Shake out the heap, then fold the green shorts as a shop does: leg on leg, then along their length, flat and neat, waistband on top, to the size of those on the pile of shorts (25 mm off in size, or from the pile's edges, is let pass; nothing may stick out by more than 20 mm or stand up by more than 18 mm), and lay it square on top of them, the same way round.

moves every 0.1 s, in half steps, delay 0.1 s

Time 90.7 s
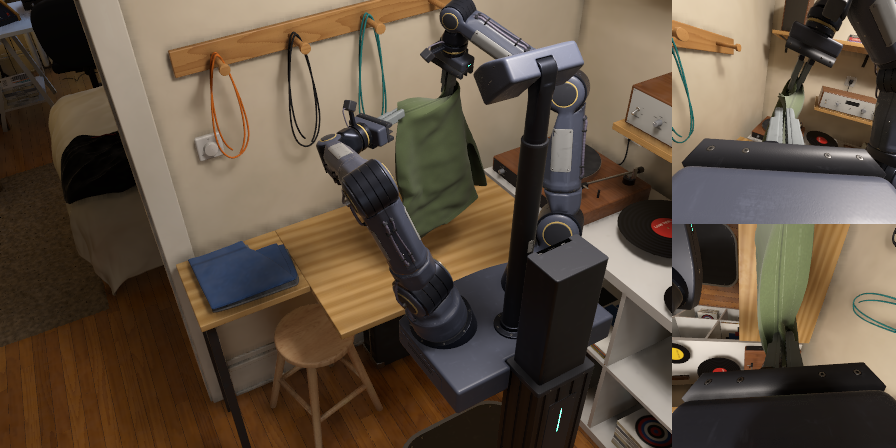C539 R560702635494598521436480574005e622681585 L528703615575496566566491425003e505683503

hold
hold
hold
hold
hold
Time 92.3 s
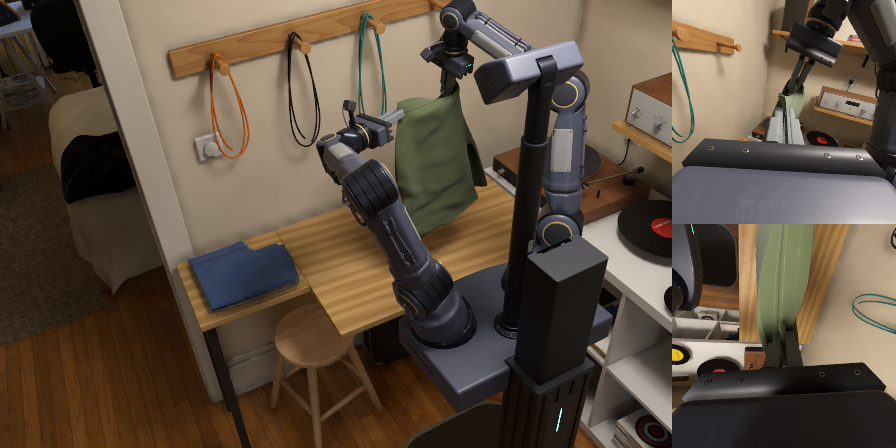C539 R560702635493598521437480575017e622681585 L527703615574496567566490426003e505683503

hold
hold
hold
R504500498500500500503 L502494498500500500500
R516500506506502502500 L500490498
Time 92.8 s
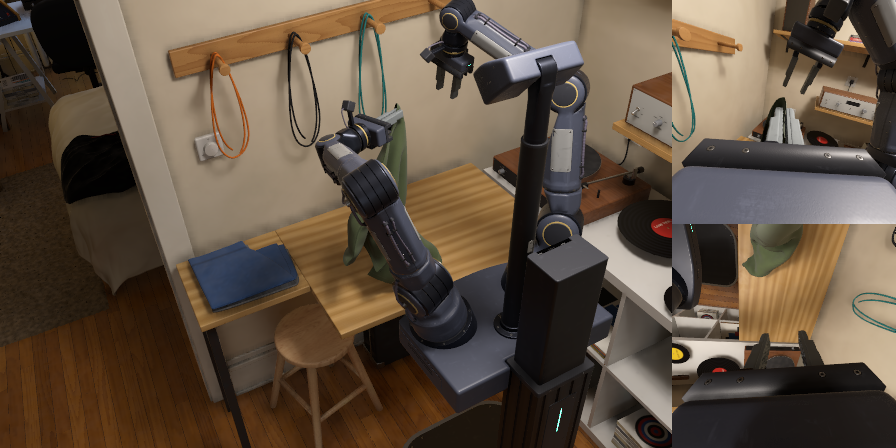C539 R560702635494597522436479574043e622681585 L527703614574497567566490426003e505683503

R528500516510504506507 L496482498
R540498522516504510500 L490472498
R548496528520506514508 L484464498
R550496528522506516500 L482462498
R546496526522506518500 L482464498
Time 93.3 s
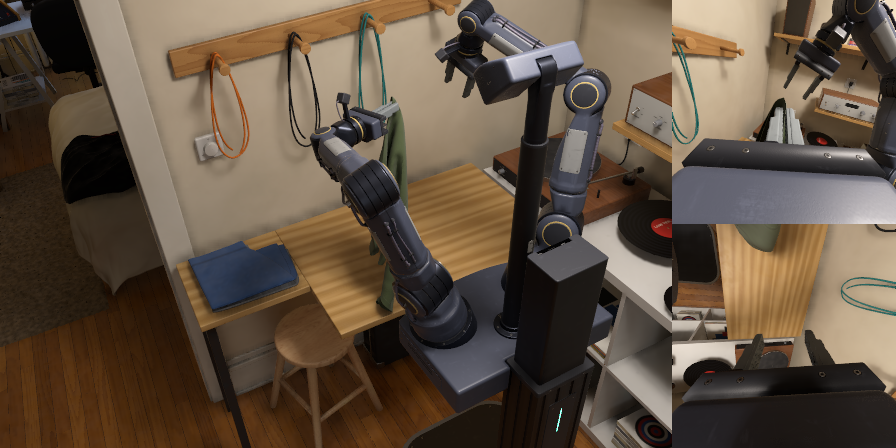C539 R570702642486592536442463573058e636681579 L523696614574497567566490426003e505683503

R536498520512506520500 L482470498
R526500512498504522503 L482474498502498500500
R518504506486502524500 L482476498502498502500
R516508502482500524500 L484476496502498502500
R516512500480498524500 L486476498502498502500
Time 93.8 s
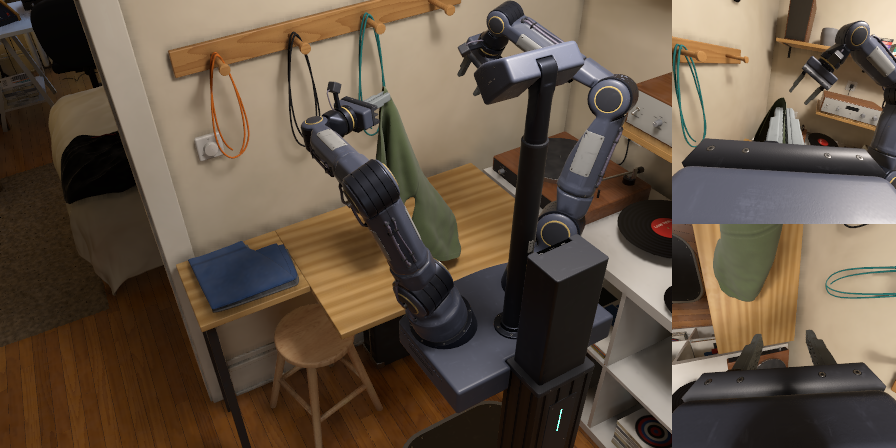C539 R577704646467589532455455577061e646682575 L518689614573498568567492427003e505683503

R518514498480498524500 L486476498502496502500
R516518498478500524500 L486478498502496502500
R516522496478500524503 L486478498502498502500
R514528496478500524500 L486480498502498502500
R514530494480500524504 L486480498504498502500
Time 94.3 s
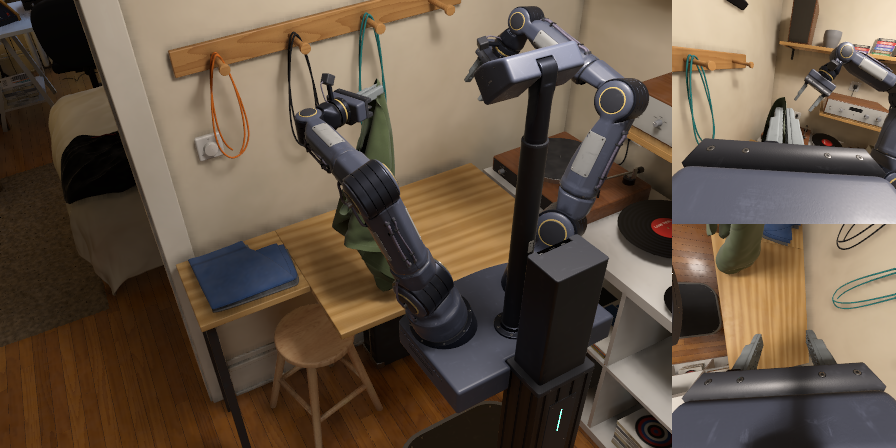C539 R580709646449584516463461584064e649683572 L514684615572498569569494428003e505683503

R514532492480500524500 L488482498504498502500
R514534492480500526500 L488482498502498502500
R510536492478498524500 L488484498502498502500
R510540492478498524500 L488484498502498502500
R510544490478500524503 L488488498502496502500
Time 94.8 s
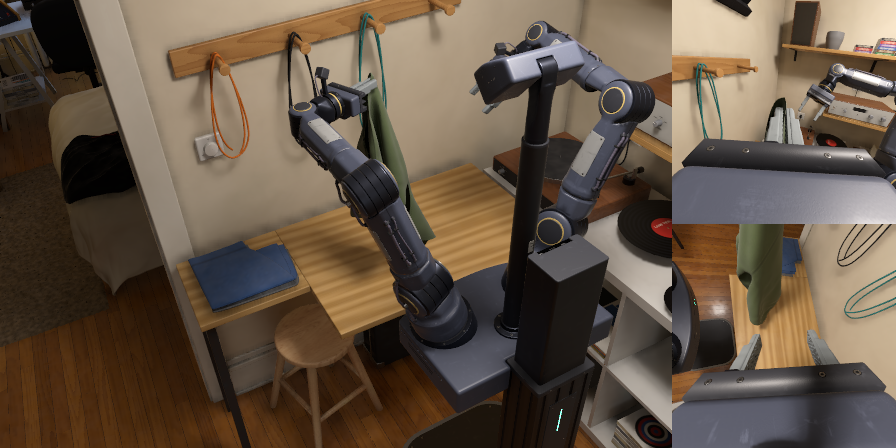C539 R583720644429571499471472591068e650683571 L510680615570499571571497430003e505683503

R510544488480500524500 L490488498
R508548486480500524500 L492488498502498502500
R506550488480500524500 L492490500502498504500
R506550488480500522500 L492494500
R506548486482498520500 L494494498502498502500
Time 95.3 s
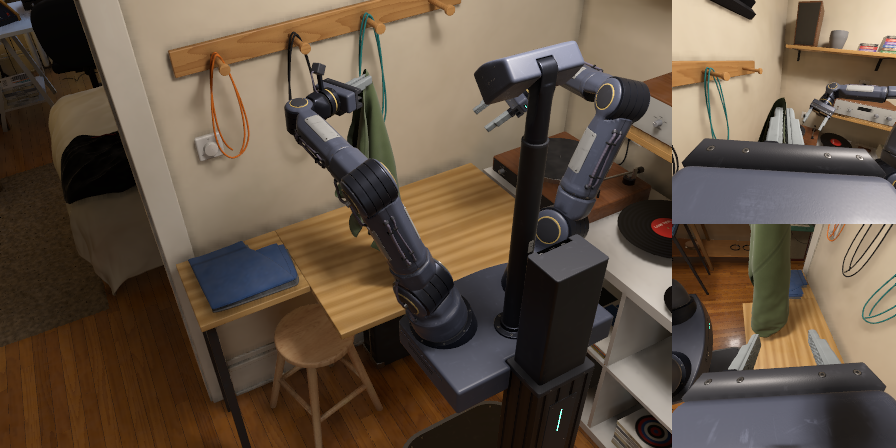C539 R585732642417554488475483595068e648683573 L508678615569500572572499431003e504683504

R504538488486498516500 L496496498
R504526492490500512500 L498496498502498502500
R502514494
R500504496498500502500
hold
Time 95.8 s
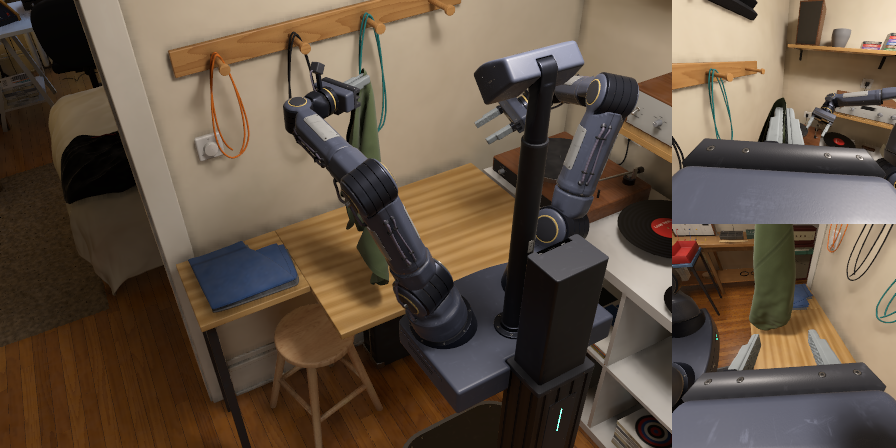C539 R585739640412545484476488596068e645682577 L507678615568500573573501432003e504683504

hold
hold
hold
L500498496
hold
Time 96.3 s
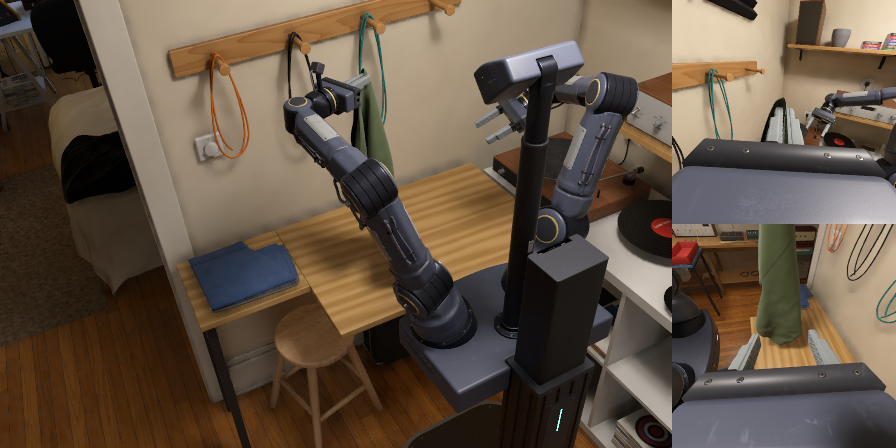C539 R585739640412545484476488596068e645682578 L507678615568500573573501432003e504683504

hold
hold
hold
hold
hold
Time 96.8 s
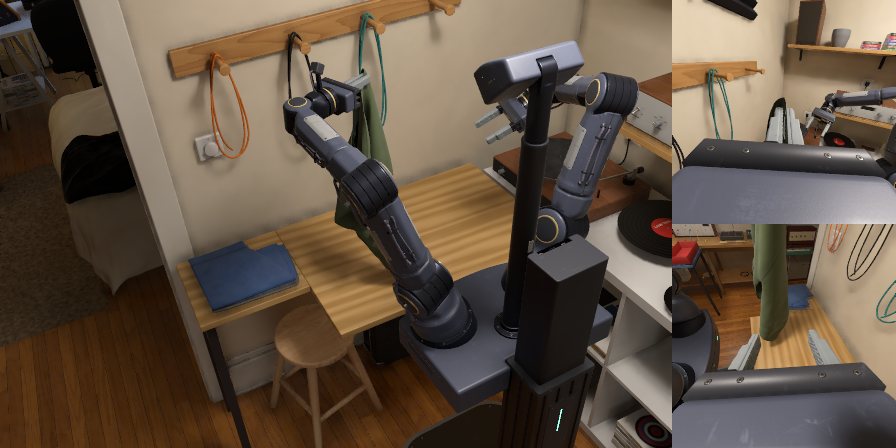C539 R585739640412545484476488596068e645682577 L507678615568500573573501432003e504683504

hold
hold
hold
hold
hold
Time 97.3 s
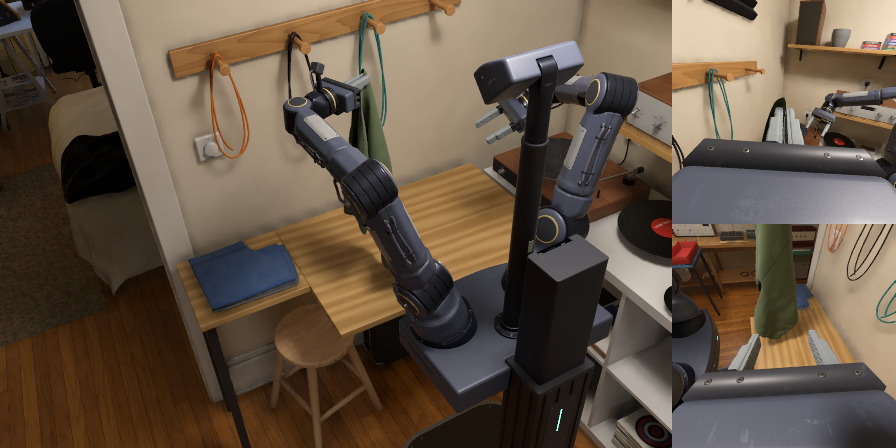C539 R585739640412545484476488596068e645682577 L507678615568500573573501432003e504683504

hold
hold
hold
hold
hold
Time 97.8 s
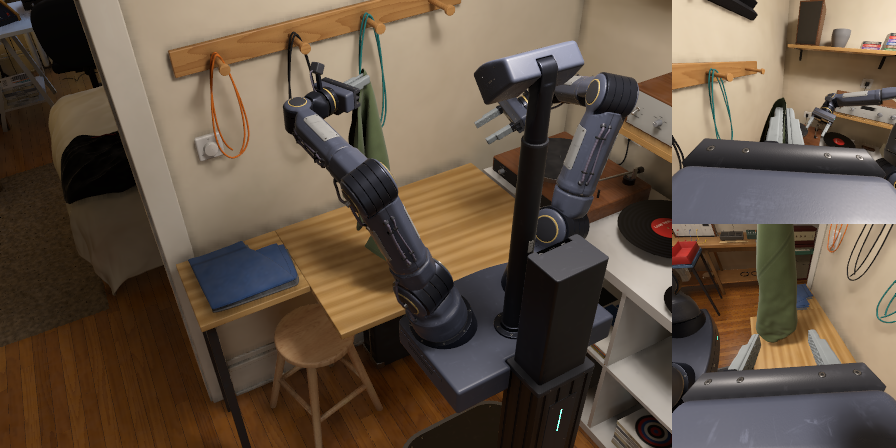C539 R585739640412545484476488596068e645682577 L507678615568500573573500432003e504683504

hold
hold
hold
hold
hold
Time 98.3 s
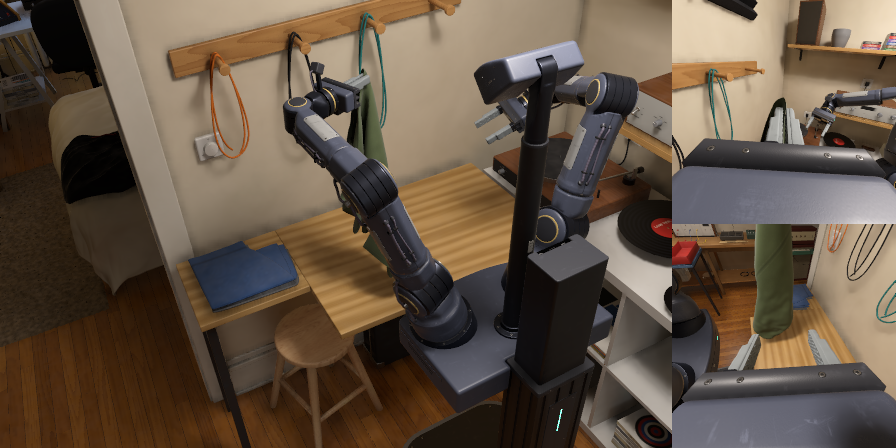C539 R585739640412545484476488596068e645682577 L507678615568500573573500432003e504683504

hold
hold
hold
hold
hold
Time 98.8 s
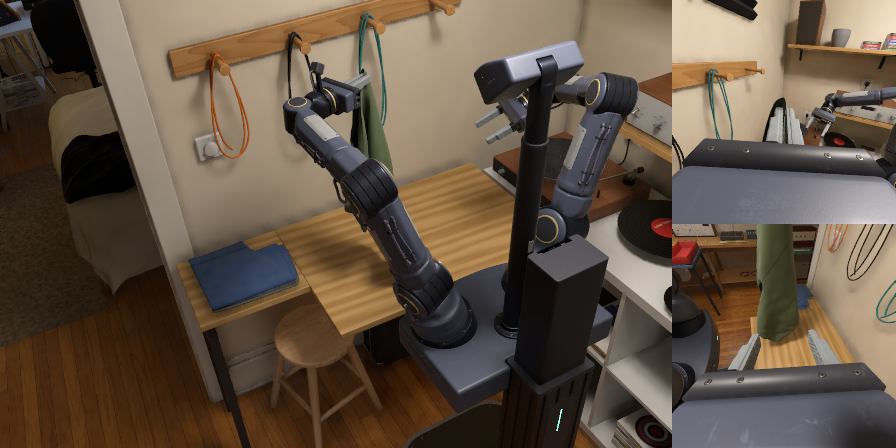C539 R585739640412545484476488596068e645682577 L507678615568500573573501432003e504683504

hold
hold
hold
hold
hold
